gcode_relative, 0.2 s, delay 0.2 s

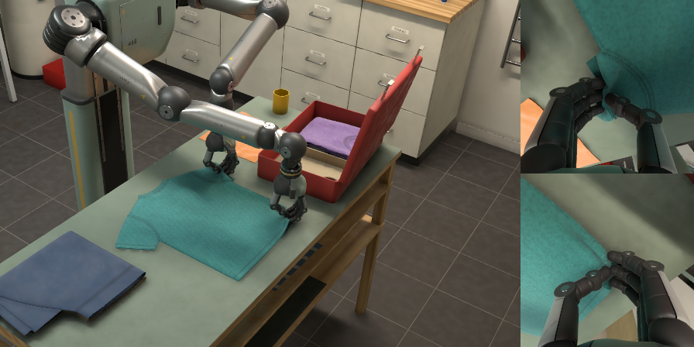R 711 -52 16, 0 0 -100, 75 66 1, 0, tips 0 -3 138, 23 9 144, 0 11 144, -23 9 144. L 422 5 16, 0 1 -100, -53 -85 0, 1, tips 0 5 139, 23 -10 144, 0 -13 144, -23 -10 144. Base. Camera 1445 -1323 1190, -45 68 -58, 82 57 5

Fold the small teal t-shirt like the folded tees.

T1 G91 G1 X-1.5 Y-1.6 Z0.3
T1 M100 (thumb) 0.0 3.3 -0.4
T1 M100 (index) 0.0 -2.3 0.2
T1 M100 (middle) 0.0 -2.0 -0.6
T1 M100 (ring) 0.0 -2.3 0.2
T2 G91 G1 X-0.2 Y-1.6 Z-0.6 A0.0 B0.0 C0.0 S0.3
T2 M100 (thumb) 0.0 -3.5 -1.8
T2 M100 (index) 0.0 3.1 -0.5
T2 M100 (middle) 0.0 3.9 -0.2
T2 M100 (ring) 0.0 2.3 -0.6
